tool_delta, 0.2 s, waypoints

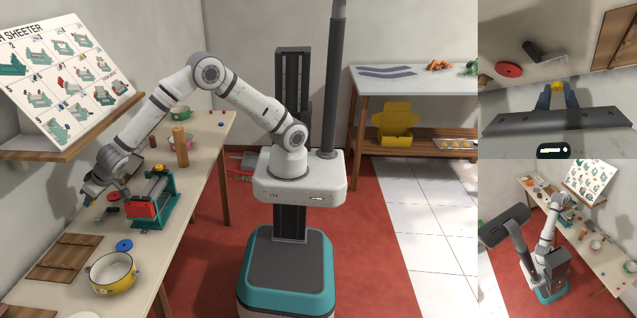R -530 642 866, -59 79 17, -30 -2 -95, 25. Base. Camera 713, -3 51 86, 100 6 0

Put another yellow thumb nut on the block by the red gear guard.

R522491440492491495489
